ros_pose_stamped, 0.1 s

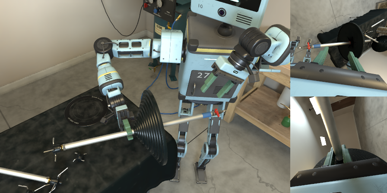R 507 -402 207, 92 39 8, 5 7 -100, 22. L 455 -108 413, 13 -45 -88, 18 -87 47, 64. Camera 1095 -302 959, -73 -5 -68, -7 100 1
right_pose: {position: {x: 0.5072, y: -0.4016, z: 0.2075}, orientation: {x: -0.559, y: 0.388, z: -0.393, w: 0.619}}
right_gripper: {position: 0.0218}
left_pose: {position: {x: 0.4553, y: -0.1083, z: 0.4129}, orientation: {x: 0.965, y: 0.102, z: 0.040, w: 0.238}}
left_gripper: {position: 0.0639}

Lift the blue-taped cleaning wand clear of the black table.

right_pose: {position: {x: 0.5164, y: -0.3498, z: 0.2111}, orientation: {x: -0.554, y: 0.376, z: -0.404, w: 0.624}}
right_gripper: {position: 0.0005}
left_pose: {position: {x: 0.4623, y: -0.1245, z: 0.4057}, orientation: {x: 0.959, y: 0.118, z: 0.048, w: 0.254}}
